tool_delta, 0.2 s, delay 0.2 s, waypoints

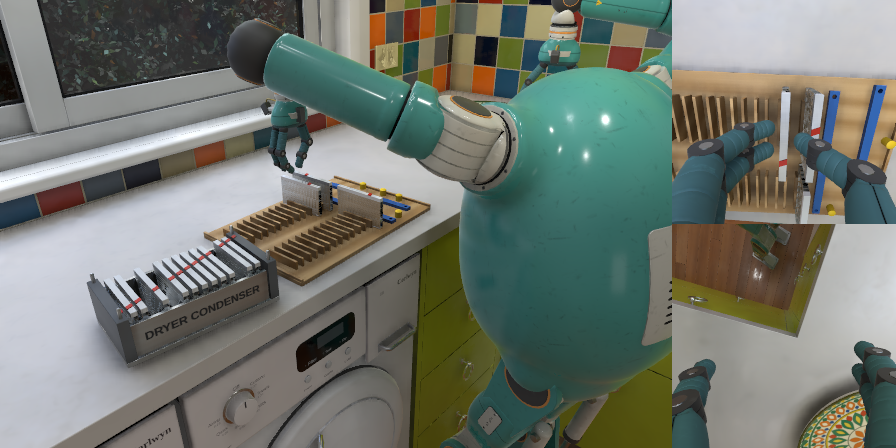R 517 324 1287, -1 100 0, -90 -1 43, 126, tips 0 -75 146, 12 74 147, -12 74 147. L -110 406 1127, 0 100 -1, 68 1 73, 18, tips 0 18 145, 12 -17 147, -12 -17 147. Base. Camera 525, -1 45 89, 100 3 0

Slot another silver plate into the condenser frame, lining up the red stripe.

R501500499500500500500 L501500519500500500499t500501501i500500500m500500500 B500500500
